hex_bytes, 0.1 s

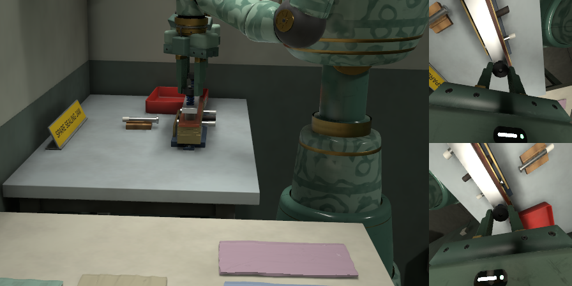R -41 277 1586, 0 100 0, -95 0 32, 32. L -44 275 1396, 0 100 1, 82 0 -57, 32. Base. Camera 1202, 1 27 96, 100 -3 0

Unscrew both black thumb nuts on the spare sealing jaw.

7FF801800815810AC895980180180080A7E8AC8947800800800
